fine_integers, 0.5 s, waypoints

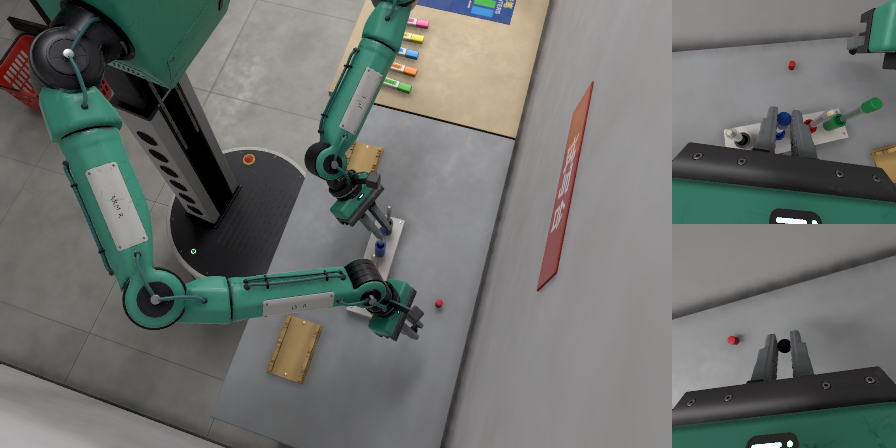R 750 -300 968, 57 0 -82, 2 -100 1, 16. L 602 -137 1011, 69 -16 -70, -22 -97 0, 16. Base. Camera 758 -580 2142, -21 34 -92, 90 43 -4
75024,-30011,96793,29942,329,9333,1560,60216,-13724,101137,28041,-3160,11685,1566,0,0,0

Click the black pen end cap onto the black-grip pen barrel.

67512,-30961,102489,30047,2995,10804,0,60122,-13666,102063,28078,-3165,11641,0,-4,2,2
